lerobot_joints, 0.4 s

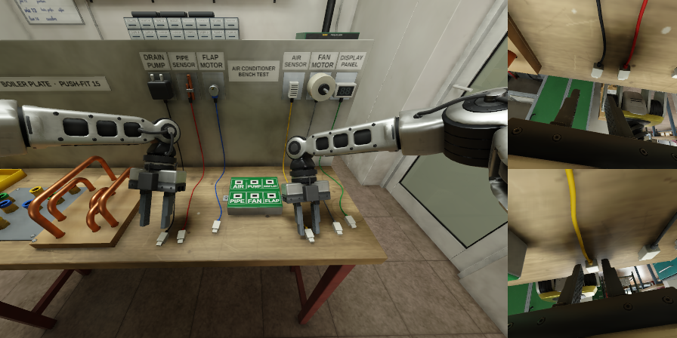R joints 100 24 -125 81 133 -92 39, 368 -151 898, -65 -6 -76, 10 -100 -1, 30. L joints 105 35 -122 87 -52 101 -145, 368 217 948, -64 9 -77, -15 -99 0, 40. Torso joints 400. Base. Head -2 38. Camera 126 -3 1286, 79 -3 -62, -4 -100 0
{"right_j1.pos": 99.7, "right_j2.pos": 23.6, "right_j3.pos": -124.8, "right_j4.pos": 81.4, "right_j5.pos": 132.9, "right_j6.pos": -91.8, "right_j7.pos": 38.8, "right_grip.pos": 27, "left_j1.pos": 105.1, "left_j2.pos": 34.6, "left_j3.pos": -121.8, "left_j4.pos": 86.8, "left_j5.pos": -51.9, "left_j6.pos": 101.0, "left_j7.pos": -145.4, "left_grip.pos": 36, "t1.pos": 400.3, "forward.pos": 0.0, "left.pos": 0.0, "turn_left.pos": 0.0, "pan.pos": -2.0, "tilt.pos": 38.1}

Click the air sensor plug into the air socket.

{"right_j1.pos": 99.7, "right_j2.pos": 23.6, "right_j3.pos": -124.8, "right_j4.pos": 81.6, "right_j5.pos": 132.9, "right_j6.pos": -91.6, "right_j7.pos": 38.9, "right_grip.pos": 0, "left_j1.pos": 105.1, "left_j2.pos": 34.6, "left_j3.pos": -121.8, "left_j4.pos": 86.8, "left_j5.pos": -51.9, "left_j6.pos": 101.0, "left_j7.pos": -145.5, "left_grip.pos": 36, "t1.pos": 400.3, "forward.pos": 0.0, "left.pos": 0.0, "turn_left.pos": 0.0, "pan.pos": -2.1, "tilt.pos": 38.1}
